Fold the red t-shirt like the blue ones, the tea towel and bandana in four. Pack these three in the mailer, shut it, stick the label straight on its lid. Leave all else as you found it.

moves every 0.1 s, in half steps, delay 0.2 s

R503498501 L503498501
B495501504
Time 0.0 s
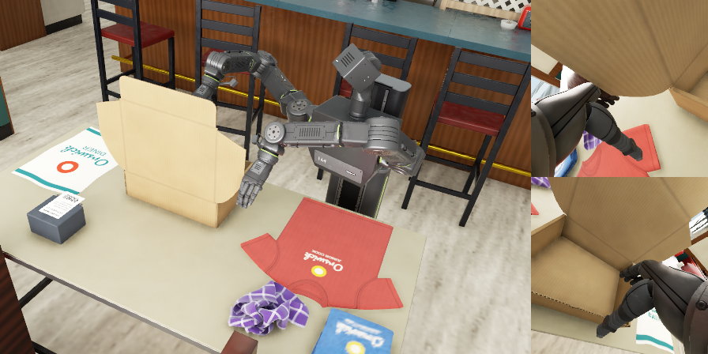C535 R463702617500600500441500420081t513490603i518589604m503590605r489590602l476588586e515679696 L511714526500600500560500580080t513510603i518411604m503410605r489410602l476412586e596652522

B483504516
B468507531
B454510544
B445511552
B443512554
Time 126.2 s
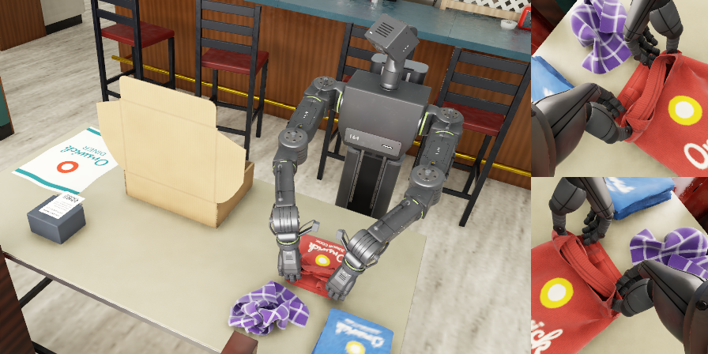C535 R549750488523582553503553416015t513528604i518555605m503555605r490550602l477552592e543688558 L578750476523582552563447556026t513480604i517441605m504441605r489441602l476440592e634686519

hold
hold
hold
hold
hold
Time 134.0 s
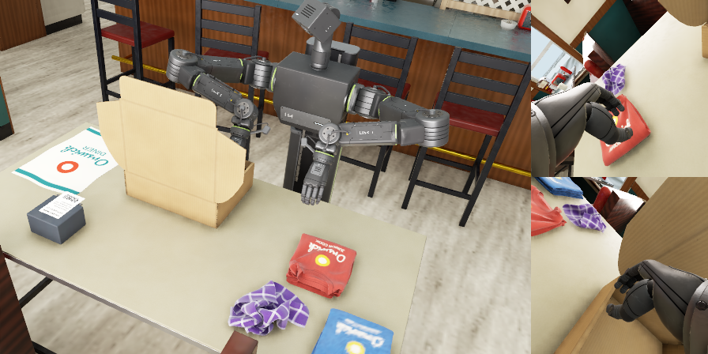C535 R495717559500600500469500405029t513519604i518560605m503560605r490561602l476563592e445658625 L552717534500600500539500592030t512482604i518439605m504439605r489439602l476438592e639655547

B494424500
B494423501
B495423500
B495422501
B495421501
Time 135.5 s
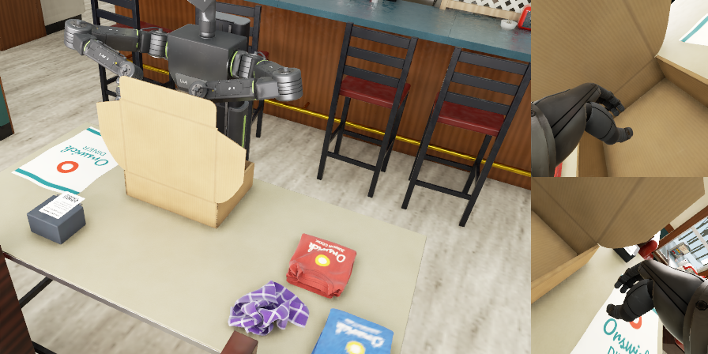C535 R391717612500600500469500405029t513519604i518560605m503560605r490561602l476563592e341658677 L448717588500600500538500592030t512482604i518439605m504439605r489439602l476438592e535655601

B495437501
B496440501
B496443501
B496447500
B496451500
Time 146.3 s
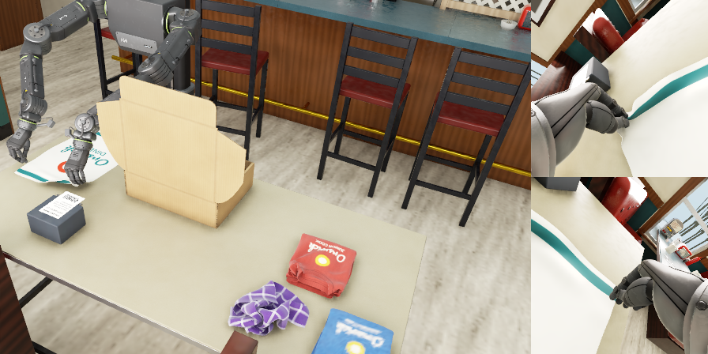C535 R307747598499600497462497408000t511547600i518536603m503538605r489538602l476540592e297665685 L360747574499600497523504597000t513467605i518459605m503460606r489462603l476460592e425665630

R518436540492492502500t500494503i501500499m500501500 L520434539492504502500e549450486
R517446538494494501500t499490503i501502500m500502500 L519446537492504502500e537458490
R514460531496496502500t499493502i501500500m500500499 L515460530e533474494
R511474521t498490503i501502501m500501500 L511474521e519484497
R506486512498498501500t498493502i501500501 L506486512
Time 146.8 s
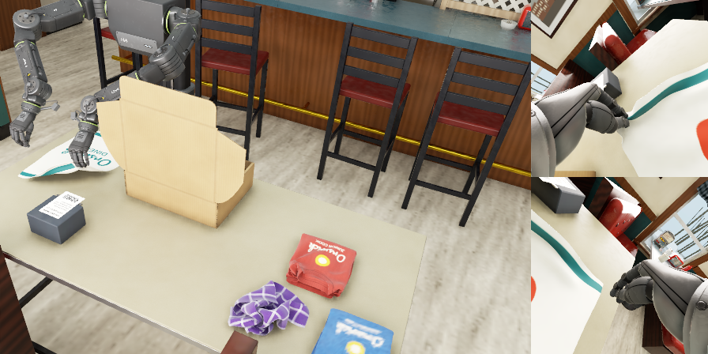C535 R310734604497600491466490406000t512546602i519541603m503541605r489542602l476544592e288657691 L363734581498600491526510596000t513467605i518459605m503460606r489462603l476460592e435655627

hold
L502496504500500500500
Rt497493502i500501500
Rt497492502
Ri501501500
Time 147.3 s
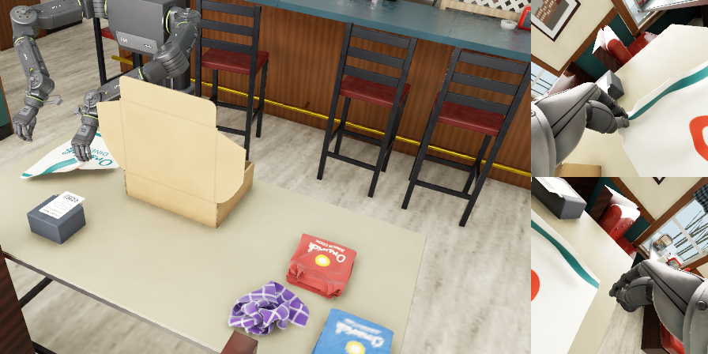C535 R311732606497599490467489406000t512545602i520540604m503541605r489542602l476544592e287656692 L364731582497599490526510596000t513467605i518459605m503460606r489462603l476460592e437654627

Rt497493502i501501501
Rt497494502
hold
Rt496493502
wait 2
Ri501501500
hold
Rt496494501
Ri501502501
Rt496495501m500501500
Rt496494502r500501501l500501500 L501500502
R502500499502500499500t496486503i502507502m499509501r499508501l499508501 L500500500
R504502494t496473504i502519503m498521503r500516501l499516501 L499504498
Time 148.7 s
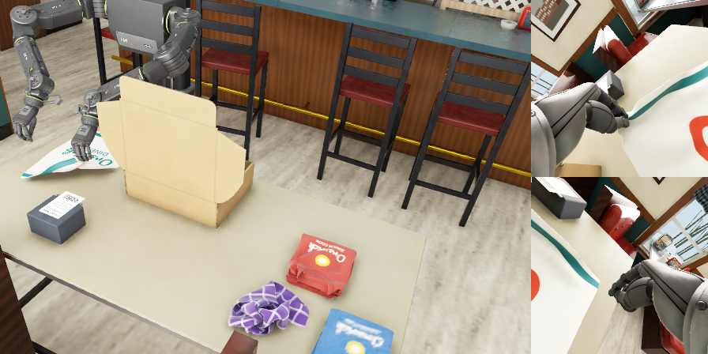C535 R311732606497599490467489406000t512544601i522541605m503540605r489542602l476544592e287656692 L364731582497599490526510596000t513467605i518459605m503460606r489462603l476460592e437654627

R507508483504500498500t496467503i501526501m498526502r500520500l501523500 L499508494
R510512475506502499500i499519500m501517500r501514500 L497512490502498499500
R511516465508502498500t501487499i498512498m502509498r500510499l501509499 L497516486
R512520462510502497500i498504499r500506499l501504499 L495518487503498501500
R513524460509502495500t502499500i498502499 L495520485503498501500
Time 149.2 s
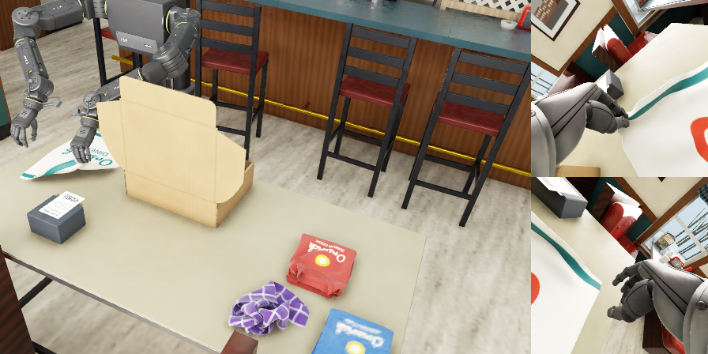C535 R312733603497600492466492406039t508513604i523565606m502564606r490562603l477567592e289656690 L364733581498600491526510596000t513467605i518459605m503460606r489462603l476460592e436655627

R514526461507502496500i497500500r500502500l500501500 L497520486504498500500
R512528462505502497500t502501501 L497520486
R511532465506500499500 L498518487504498498500
R512534467 L497516490
R511536470t501500500i499500500 L498516492504498498500
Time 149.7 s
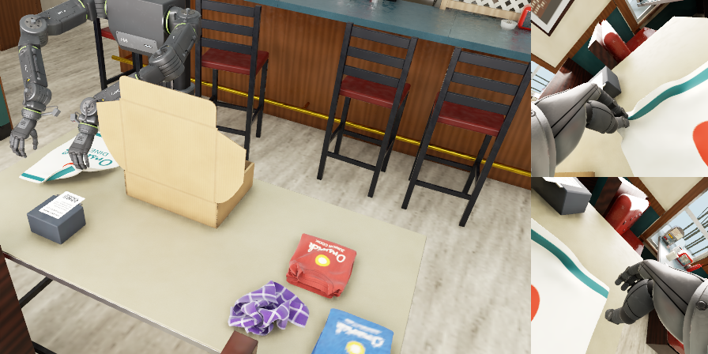C535 R314739595500600499465499406043t511511604i519567605m503566605r489567602l477569592e298660683 L363737578498600493525507597000t513467605i518459605m503460606r489462603l476460592e432658628

R509538473 L498518492504498500500
R507540478t501500500 L497520490
R503540485 L497524490502498499500
R500534491 L497526490
R501526497 L497522495
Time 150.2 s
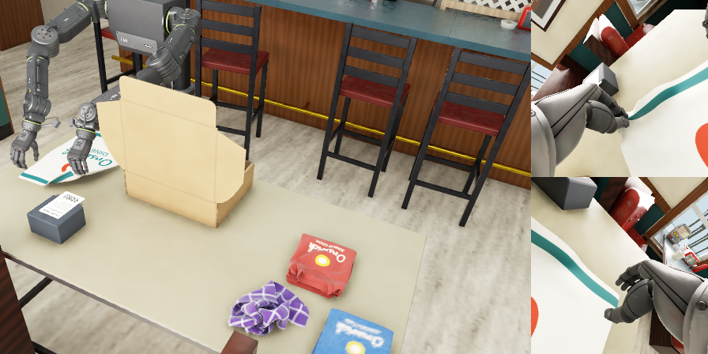C535 R316746589500600501466501406043t512512605i518567605m503566605r489567602l477569592e309668678 L362741575499600496524504597000t513467605i518459605m503460606r489462603l476460592e429661629

R501516502 L498514496
hold
L500502500
hold
hold
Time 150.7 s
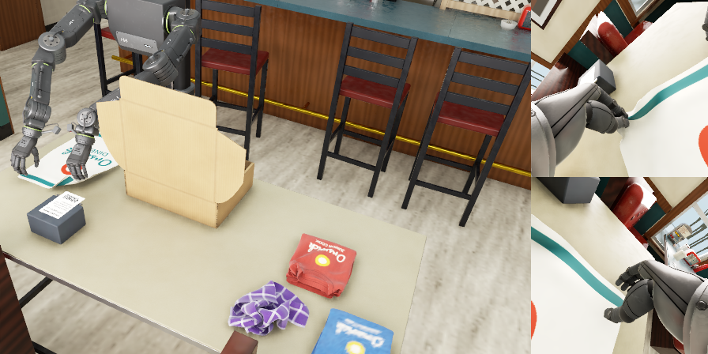C535 R316751587500600500466500406043t512512605i518567605m503566605r489567602l477569592e315673677 L361745574499600496523504597000t513467605i518459605m503460606r489462603l476460592e426665630

R500498504
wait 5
R501496506
hold
L502498504
hold
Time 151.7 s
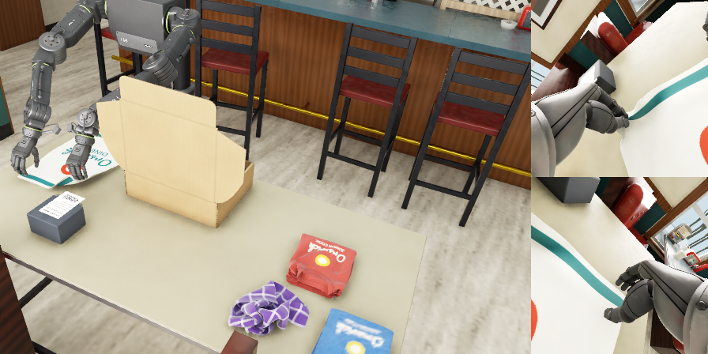C535 R316751587500600500466500406043t512512605i518567605m503566605r489567602l477569592e315673677 L361745574499600496523504597000t513467605i518459605m503460606r489462603l476460592e426665630

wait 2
R499500507
R495502507
R491506509
R491510509
R493514508
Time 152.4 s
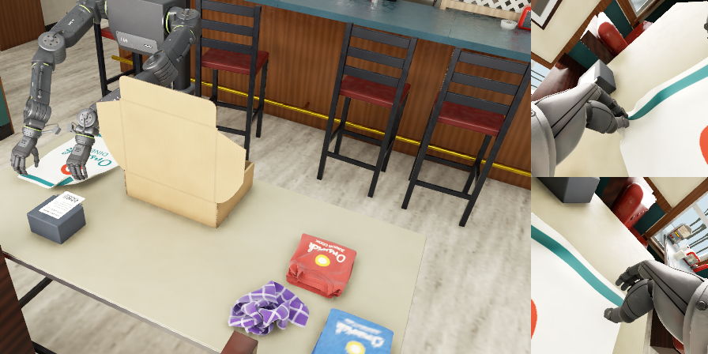C535 R315751588500600500466500406043t512512605i518567605m503566605r489567602l477569592e315673677 L361745574499600496523504597000t513467605i518459605m503460606r489462603l476460592e426665630

R496516509
R498514505
R501512506
hold
hold
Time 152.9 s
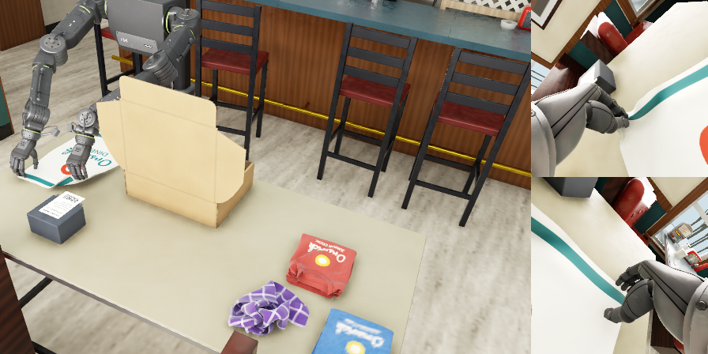C535 R314755588500600500466500406043t512512605i518567605m503566605r489567602l477569592e317676677 L361745574499600496523504597000t513467605i518459605m503460606r489462603l476460592e426665630

Ri500499500
hold
Ri499499500
hold
Rt500505500i500495500m500495500r500495500l500496500
R503500510
R503500514i500495500m500495500r500495500l500496500
R504500516t500505500i500494500m500495500r500495500l500496500
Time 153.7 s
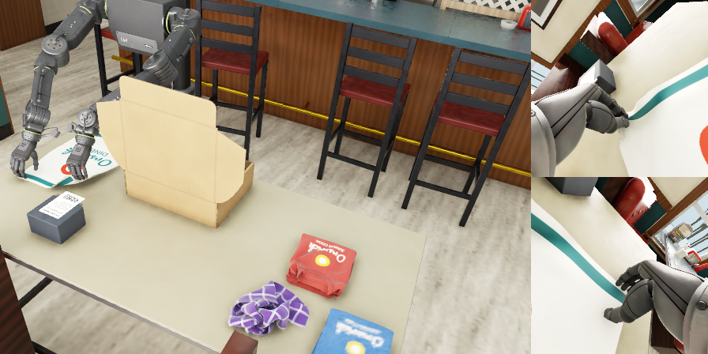C535 R314755588500600500466500406041t512512605i517566605m503566605r489566602l477568592e317676677 L362745574499600496523504597000t513467605i518459605m503460606r489462603l476460592e426665630

R504500516t500505500i500494500m500495500r500495500l500495500
R505500513t500505500i500494500m500495500r500495500
R505500513t500505500i500494500m500495500r500495500l500495500
R505500513t500505500i500494500m500495500r500495500l500495500
R503500514t500505500i500494500m500495500r500495500l500495500
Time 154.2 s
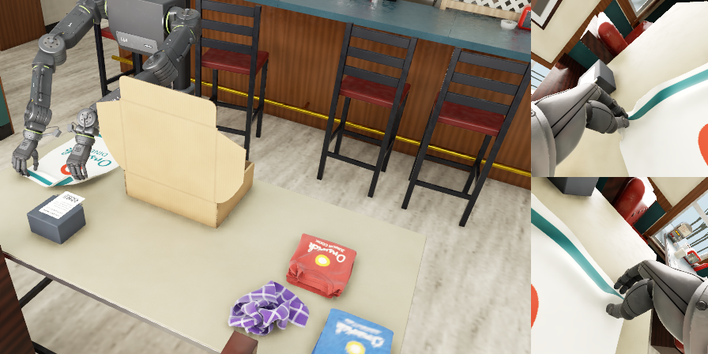C535 R315755590500600500466500406024t512520605i518557606m503557605r489557602l477560592e314675678 L361745574499600496523504597000t513467605i518459605m503460606r489462603l476460592e426665630

R505500513t500505500i500494500m500495500r500495500l500494500e493492499
R505500513t500505500i500494500m500495500r500495500l500494500 Le491498500
R505500513t500506500i500493500m500495500r500495500l501494500
R505500513t500506500i500493500m500495500r500495500l501494500
R503500514t500506500i500493499m500495500r500495500l500494500
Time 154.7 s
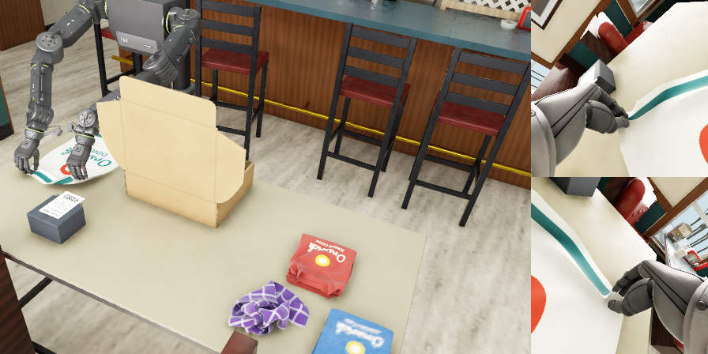C535 R315755592500600500466500406010t513527605i518549606m503550605r489550602l476552592e311673678 L361745574499600496523504597000t513467605i518459605m503460606r489462603l476460592e426664630

Rt500506500i500492498m500495500r500495500l500494500
R503500510t500507500i500493498m500494500r500495500l500494500
R502500508m500494499r500494500l500494500
Rt500503499i499496499m500493499r500495500
Rt501515496i499492497m501495498
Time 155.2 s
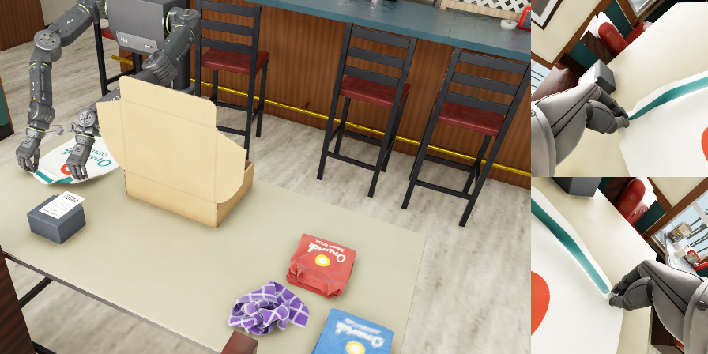C535 R316755593500600500466500406001t513531606i519544606m503544607r489542602l477543592e310672679 L361745574499600496523504597000t513467605i518459605m503460606r489462603l476460592e426664630

Rt502523493i498488496m501493497
Rt502529490i498486494m501493496
hold
hold
Rt502527490
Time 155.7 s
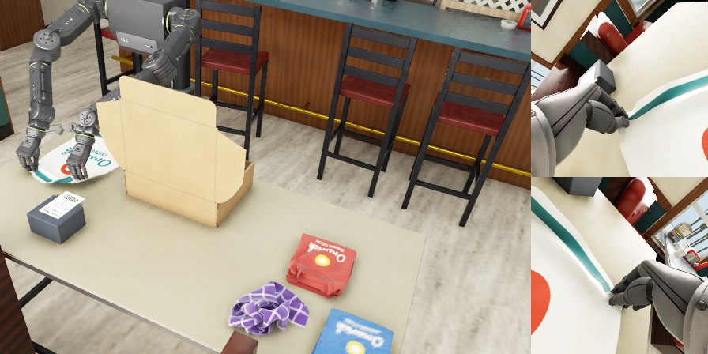C535 R316755593500600500466500406000t513532606i518544606m503543607r489538602l476540592e310672679 L361745574499600496523504597000t513467605i518459605m503460606r489462603l476460592e426664630

Rm501491496
R498498505 L501500502
R493494508497502499500 L498502501
R484484513 L497504499
R473470518496502500500t501526490 L496504500
R472452523495502503500
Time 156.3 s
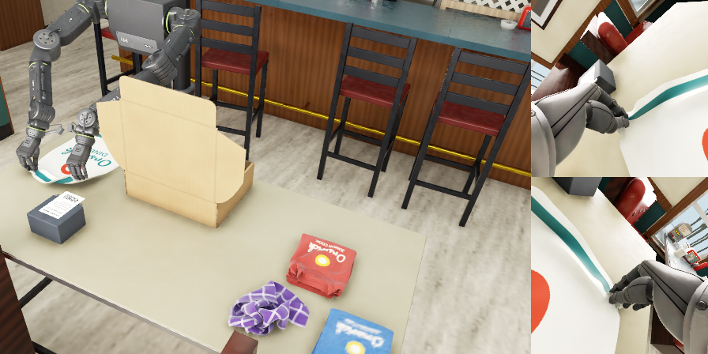C535 R315755594500600500465500406000t514534606i520544606m502540606r489538602l476540592e309672679 L361745574499600496523504597000t513467605i518459605m503460606r489462603l476460592e425664630

R473438527493502504500 L500496504498500501500
R484430531493500504500 L504480512496502502500
R495428534492498502500 L508462521495502503500
R506430538492496502500e452452524 L513444529492504502500
R512434541e455456530 L516436537492504502500
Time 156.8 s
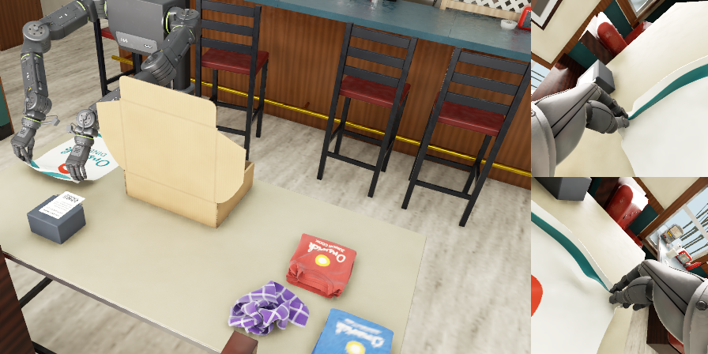C535 R310745598498600495464495407000t514534606i520544606m502540606r489538602l476540592e296663685 L361745574499600495524505597000t513467605i518459605m503460606r489462603l476460592e427663629

R516438545495496503500e459460530 L520434544492504502500
R519444551495496503500e462468531 L523436549492504502500
R524448555492494502500e462472535 L525440554492508502500
R526454561490494503500e462476540 L528448560492510502500
R529456566490492503500e463482541 L531456565493512504500
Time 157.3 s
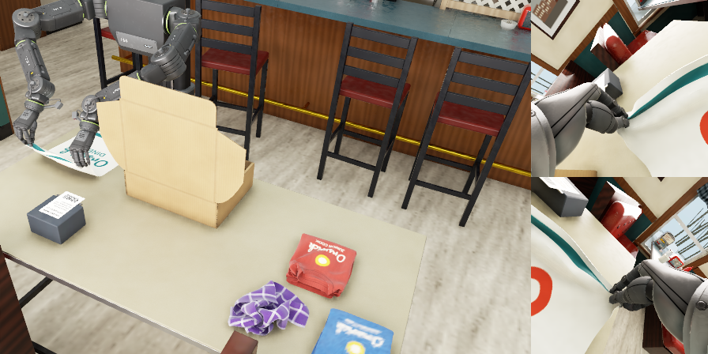C535 R312733605497599491467490406000t514534606i520544606m502540606r489538602l476540592e289657690 L364734580497599490526510596000t513467605i518459605m503460606r489462603l476460592e435656627

R531462570490492503500e466486540 L530460568491512505500
R532468571490492503500e470488538 L532466571491512505500
R532472571492492502500e471494540 L532470571490512503500
R531478570492494502500e477500534 L533478569492510502500
R528484564495494503500e480502531 L530484563494510501500
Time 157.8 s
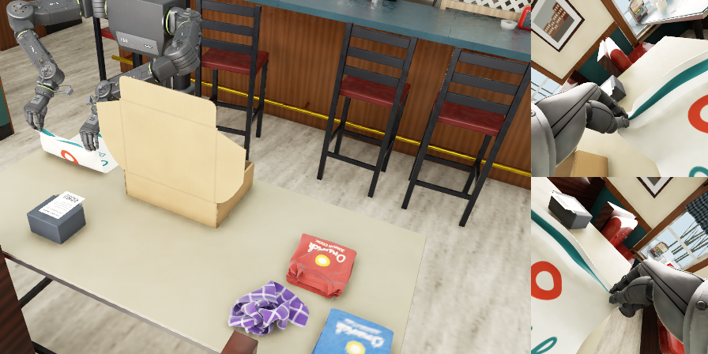C535 R318725617495598483471482406000t514534606i520544606m502540606r489538602l476540592e281653698 L369725593494598484533517593000t513467605i518459605m503461606r489462603l476460592e447650627

R522490552495496503500e485504523 L524488551495508503500
R516494537e493504513 L517494538
R509498522498498501500e496500506 L512496523
Re497500504
hold
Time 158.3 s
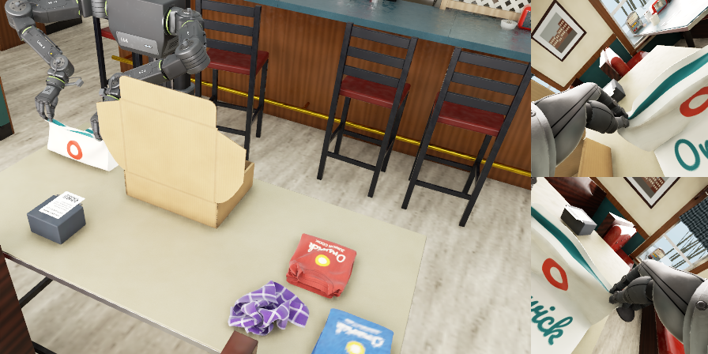C535 R323721628494597478475477406000t514534606i520544606m502540606r489538602l476540592e277653704 L374722604491597479538523590000t513467605i518459605m503461606r489462603l476460592e455649628

hold
hold
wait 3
R500500500
hold
hold
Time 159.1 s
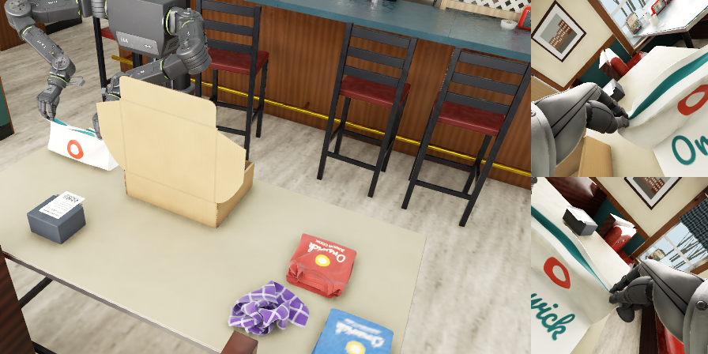C535 R323722629494597478476477406000t514534606i520544606m502540606r489538602l476540592e277653705 L375721605491597480538522590000t513467605i518459605m503461606r489462603l476460592e455649628

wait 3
R504500507 L504500507498502501500
R506502512498500501500 L507502514
R512504523496498500500 L515504529496504502500
R515510535494496501500 L522506543495506503500e518508504
R520516548492496502500 L526512556491510505500e523514506
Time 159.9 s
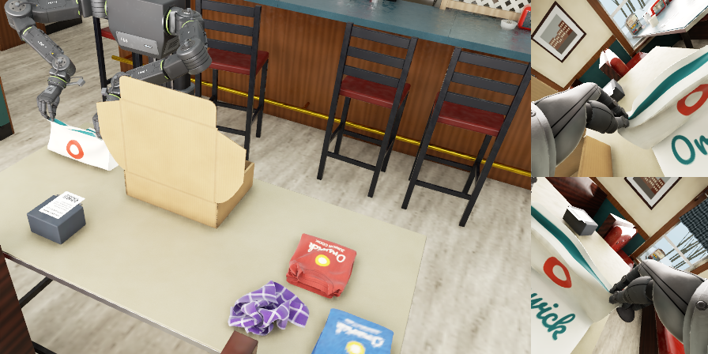C535 R323722630494597478476477406000t514534606i520544606m502540606r489538602l476540592e277653705 L375722606490597479539523589000t513467605i518459605m503461606r489462603l476460592e456649628

R524522555490496503500 L529516566491512505500
R526526561488496504500 L533522569489514505500
R528530560487494502500e497536517 L534526570489514505500
R528534560487494502500e499538516 L535532570489514505500e545562522
R527536558487494502500 L533534569489514505500e554576531
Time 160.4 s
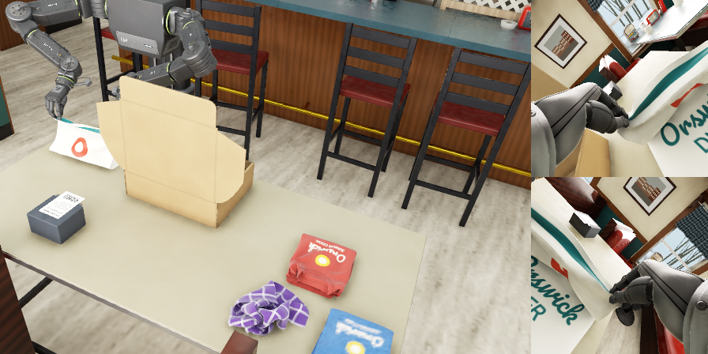C535 R327725638494596472478472407000t514534606i520544606m502540606r489538602l476540592e276658708 L380724616487596475544529585000t513467605i518459605m503461606r489462603l476460592e460653629

R525538559487494502500e501554524 L534538566489514505500e559584542
R527540558487494502500e504564534 L533540564488512508500e559584546
R525544557486496503500e506574542 L531544561488512508500e555580551
R523548554486496503500e510576546 L530548559487510509500e550578555
R522552552486496503500e513576547 L529554553487510509500e545574558
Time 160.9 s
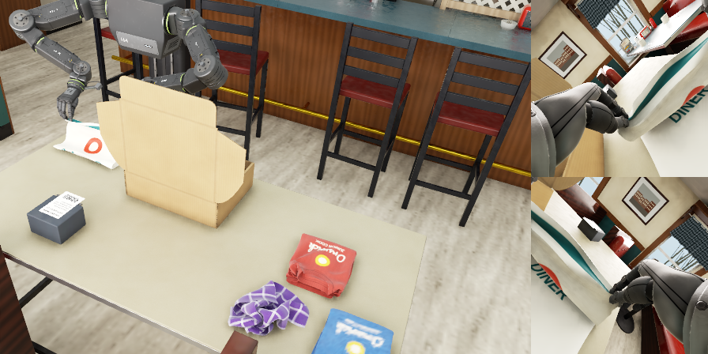C535 R333733650494593463483462409000t514534606i520544606m502540606r489538602l476540592e276670714 L386732630479593469551537578000t513466605i518460605m503461606r489462603l476460592e473670637

R522556547486496503500e516572548 L528560551488508508500e542570561
R521558545486496503500e518570549 L526562547488508508500e534564559
R519560542486496503500e521566550 L524564544488508508500
R516558537486496503500e521560550 L522562538488508508500e517544543
R514552531487496502500e521552545 L518558531490508507500e513538538
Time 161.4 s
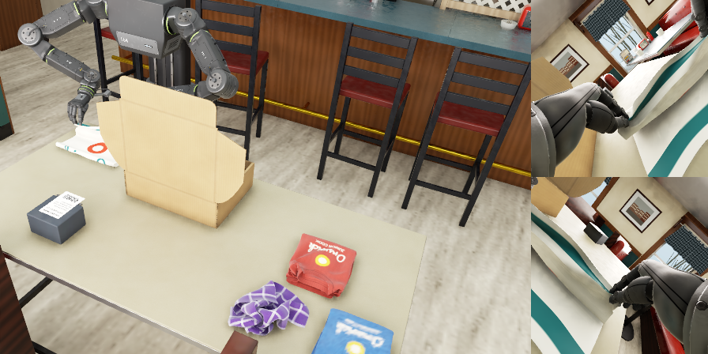C535 R337742659493589455486454412000t514534606i520544606m502540606r489538602l476540592e278682722 L391741639473589463553546572000t513466605i518460605m503461606r489462603l476460592e479681647

R510542524491496500500e517538538 L514546524492506506500e509530531
R505528515e512526528 L508532516e506520520
R505516509497498499500 L505518509
L502510504498502501500
R500502500498500501500
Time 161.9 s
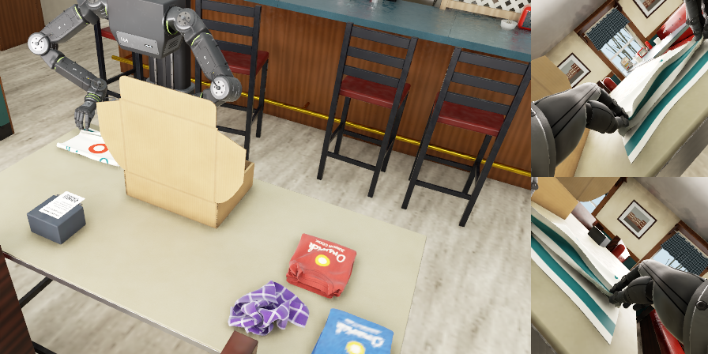C535 R340752664493585448489447416000t514534606i520544606m502540606r489538602l476540592e282693731 L394752645467585459553553566000t513466605i518460605m503461606r489462603l476460592e482689654

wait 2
R499500503
hold
R498498501 L502496499
R498492496e497500508 L500490496
R496484493e496498511 L498484492
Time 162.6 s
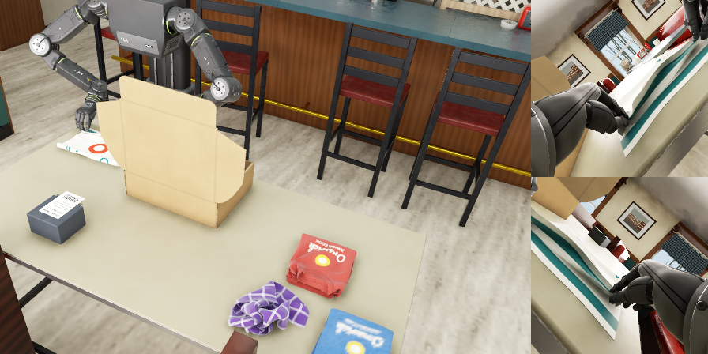C535 R340753664493585447489447416000t514534606i520544606m502540606r489538602l476540592e282693731 L394753646466585459554553565000t513466605i518460605m503461606r489462603l476460592e482689654

R495478489e494496514 L495476487
R493472486e492492511 L495472485
R491470482 L493470481
R491472482 L493474481
R492480484 L495480482
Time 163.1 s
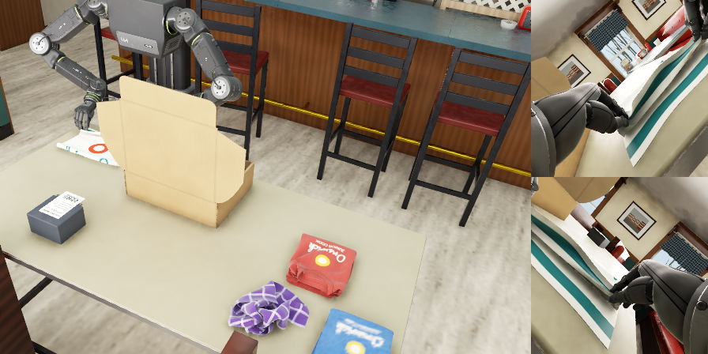C535 R339750662493585447489447416000t514534606i520544606m502540606r489538602l476540592e281692733 L393749643466585459554553565000t513466605i518460605m503461606r489462603l476460592e483687653

R494494488 L498494487
R496510497 L500510496500500500500
R500524504 L504524503
R503532510 L505532506
R503532510 L506532508
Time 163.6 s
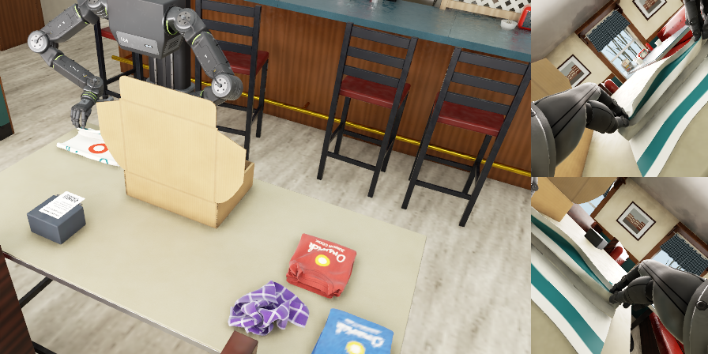C535 R338747660493585447489447416000t514534606i520544606m502540606r489538602l476540592e281691733 L392747640466585459554553565000t513466605i518460605m503461606r489462603l476460592e483686652

R502528508 L505528509
R501520506 L504520507
R500510504
hold
hold
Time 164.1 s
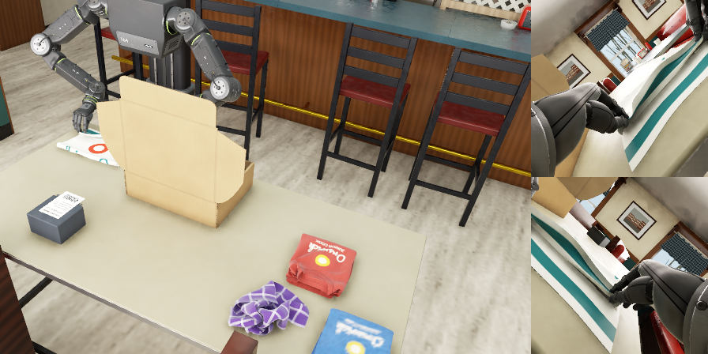C535 R338753661493585447489447416000t514534606i520544606m502540606r489538602l476540592e283694733 L393753641466585459554553565000t513466605i518460605m503460606r489462603l476460592e481689654

hold
Lt507459472i497523486m503513491
Rt500516494i497492496m501500498r500505501l499504500 Lt504469482i498514493m502506495r499494500l499495501
Rt499498498i498505499m500512500r499512501l498514501 Lt501494496i500495500m500488501r499486501l498487501
Rt499485499i499515500m501516500r499520500l500521500 Lt500514500i500486500m500482499r499477501l501482501
Rt499481498i498516499m501518500r500515500l500517500 Lt499518500i499481500m499484499r500485500l501484500
Rt499483499i498513499m501513499r501509499l501509499 Lt501521500i499481499m500485498r501493499
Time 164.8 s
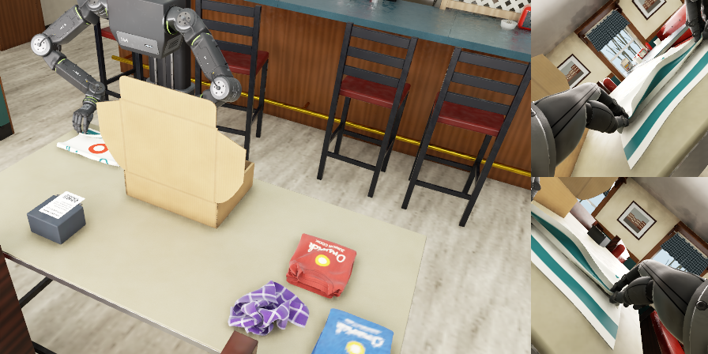C535 R338754661493585447489447416000t514535606i520546606m502543605r489542603l476543592e283694733 L393753642466585459554553565000t513465604i518457606m504457606r489457603l475456593e481689654

Ri499505500m501507500r501506499l501505499 Lt500510500m500493499r501496499l501494499
Rt499490501i499501500m500502500 L502500504t500509501i500497500m500497500l501496499
Rt499491501 Lt499508501i500502500
Rt499490501i500499500 Lt499509502m500501501
Li500502500m500501500
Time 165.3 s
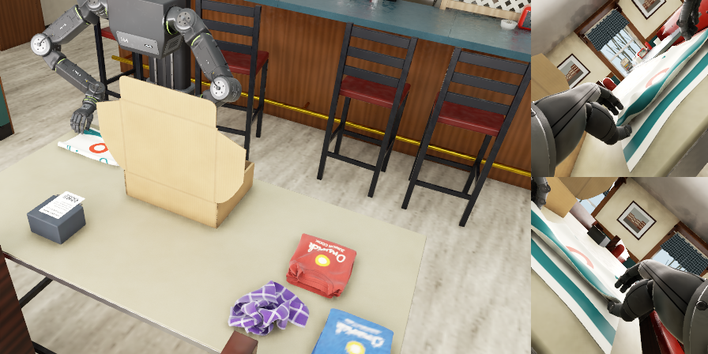C535 R338753661493585447489447416027t513522603i518561606m503561605r489560602l476562592e283694733 L393753642466585459554553565029t513478603i517436605m503438605r489440602l477438592e482689654

Rt499490502 Lt499510501
Rt499489502
Lt499511501
Rt499488502
R502504504502500499500 L502502504502500499500t499511502
R503504505504500500500t499487502 L503502505504500498500t499512502
R505502509511500499500 L503502510508500494500
R507500514519500497500t499486501e492488493 L505500515514500488500t499513501
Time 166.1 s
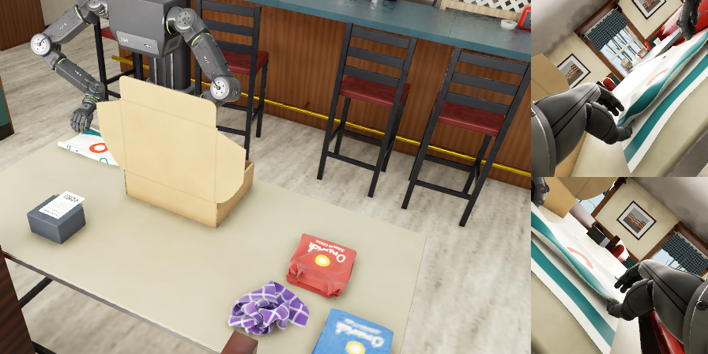C535 R338753661493585447489447416028t513521604i518560606m503561605r489561602l476562592e283694733 L393753642466585459554553565028t513480604i517439605m503439605r489439602l477437592e482689654

R508500521527500495500t499486501 L508498521520500483500
R511500526531500495500t499486500 L511498526525500478500t499513501e502480486
R515500533534498496500 L512498532525502478500
R517500538530496498500 L514500536523504479500
R519500542529494499500t498492500 L515500537522506482500t497506500
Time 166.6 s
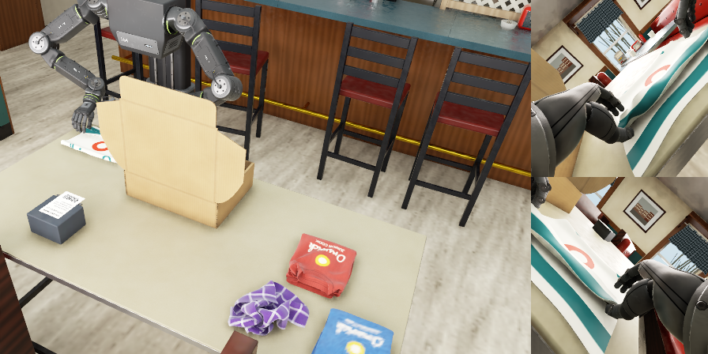C535 R340753665495592460488460409033t514515605i518560606m503561605r489561602l476562592e281692732 L395753645475592469558540571033t514485605i517439605m503439605r489439602l477437592e482686652

R517500543526492498500t497495500 L516500537519506484500
R517500543523492497500t497499500 L515500537517506485500t497502499
R517500543521492498500t498502500 L514500536517506485500t499497499
R519500542520494499500t500508500e497494495 L513500534516506487500t501492499
R517500538518496500500t501509500 L513500529514506488500t501492499
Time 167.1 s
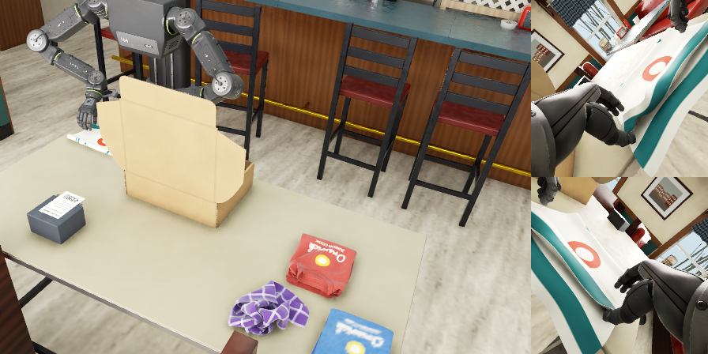C535 R343753672498597477491476403040t512508605i518560606m503561605r489561602l476562592e280690732 L398753652485597482564524573039t512491605i517439605m503439605r489439602l477437592e483684651

R515500530515496499500 L510500524511506490500t501494500
R512502523 L506500517508504494500t501496500i500501500m500501500r500502500l500502500
R507502514506498499500 L504500512504502495500t501487497i500507499m500504499r500506500l500506500
Lt502478493i500513497m500507498r500506500
Lt501483495i500510498m500506499r500506500l500505500
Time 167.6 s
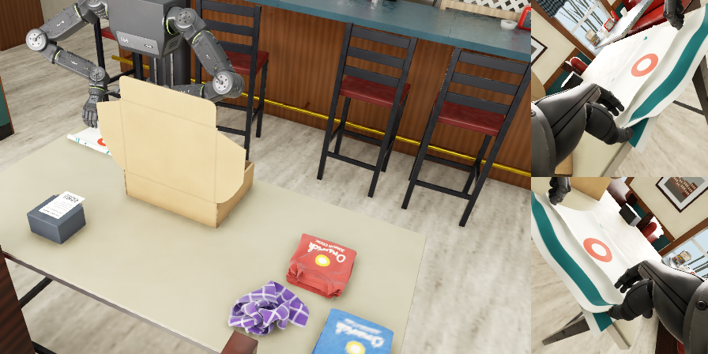C535 R346753679499599488494488401031t512517605i518560606m503561605r489561602l476562592e280689732 L400753657492599491568512572030t512482604i517439605m503439605r489439602l477438592e484682651

L501500502t500494499i500504500r500504500l500504500
Lt499504503i500499501r500504500l500504500
Lt499507503r500504500l500504500
Lt500506503i500499501m500501501r500504500l500504500
Lt500505502
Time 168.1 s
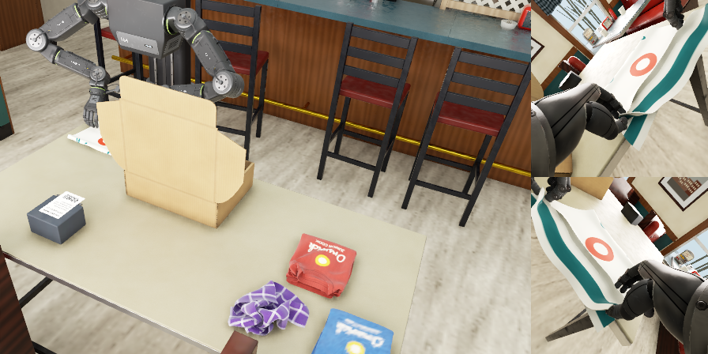C535 R347754680499599489494489401031t512517605i518560606m503561605r489561602l476562592e280689732 L400753658493599492568511572006t513466601i517449604m503446604r489447602l477445592e484682651

Lt500504501i500499501l500502500
Lm500502500r500502500l500502500
Ri500501500m500501500r500501500l500501500 Lt500501500i500501500l500502500
R502498504504500498500t500496500i500505500m500505500r500505500l500505500 L502498504502500499500t500502500i500498500m500499500r500498500l499498500
R504498507506498499500 L501498506504502495500t500508501i500492501m500492501r500491500l499491501
R506496512515498499500 L504496512511502490500t500512501i500487501m500487501r500484500l500484500
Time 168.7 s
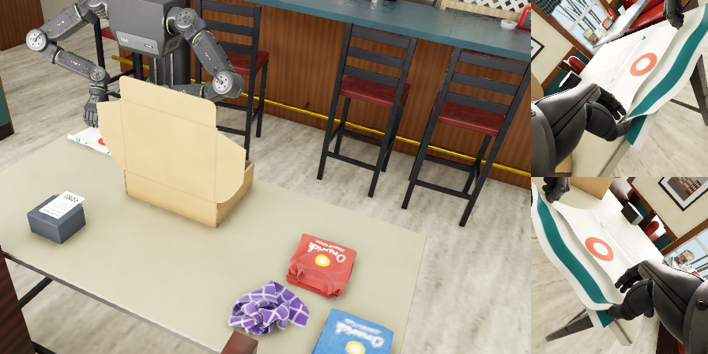C535 R347754680499599489494489401032t512517605i518562606m503562605r489562602l476564592e280689732 L400753658493599492568510572013t513474604i517448605m503448605r489452603l477450592e484682651

R507496519522496500500 L505496518516504483500t500511500i500489500m500488500r501488500l500486500e486488480
R512494523533494499500 L507494523524504477500t500507500r500490500l501490499e480484474
R515492529539494498500 L510494529528506472500e476482470
R516490532542492499500 L513490534529508469500i500499500
R518488536543492501500 L513488538531510468500
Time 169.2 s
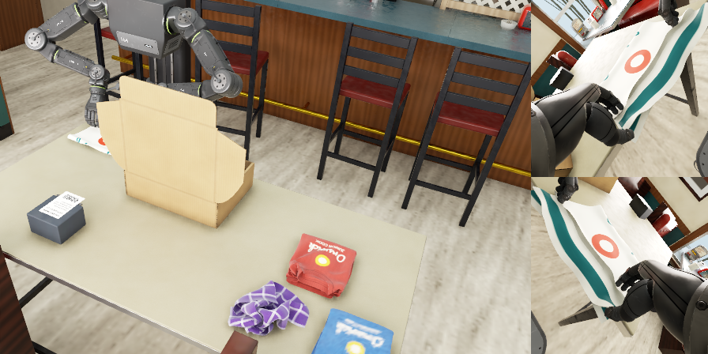C535 R348753683500600503496503400040t512514605i518565606m503566605r489566602l476567592e279688730 L401753661502600502570497571038t513486604i518435605m503435605r490436603l477434592e482681649

R515478526542492499500 L510478529529508469500
R509466513538494501500e500468446 L504466516528504472500
R503458501533498499500e496454439 L499458503521502476500
R500456496525498501500e495446437 L496456497518502482500
R497464495518500500500e497452450 L497464495512502487500
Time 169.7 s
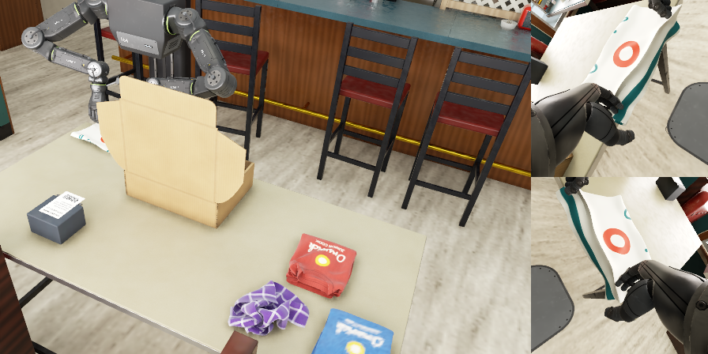C535 R351748689500595532501532405040t512514605i518565606m503566605r489566602l476567592e279684720 L404748667524595522569467564040t513487604i518435605m503434605r489434603l477433592e476676642

R498474496512500501500e496460462 L496474497507500492500
R499484498 L499484498
hold
R500496500
hold
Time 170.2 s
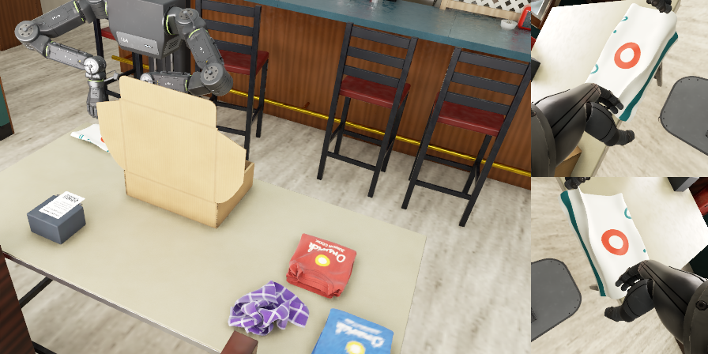C535 R350743688500592540501540408040t512514605i518565606m503566605r489566602l476567592e279677713 L404743666530592527567460562040t513487604i518435605m503434605r489434603l477433592e474673639

hold
hold
hold
hold
hold
